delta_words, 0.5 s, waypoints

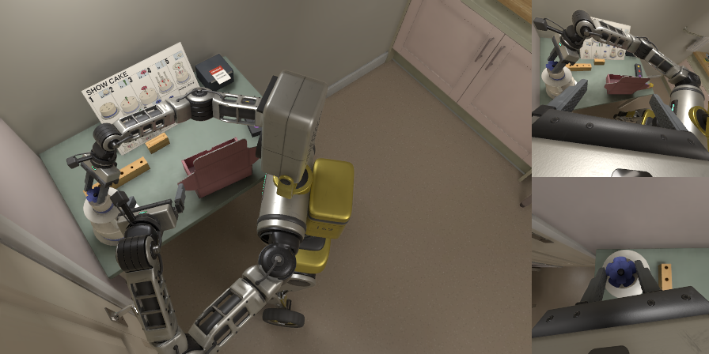R -495 1114 508, -38 81 -44, -75 0 66, 50. L -240 864 389, -5 57 82, 96 -19 19, 110. Base. Camera 1360, 1 89 45, 100 -2 0

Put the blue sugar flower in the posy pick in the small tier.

R right 1 up 15 tipaway 0 open 11 L right 0 B500500500
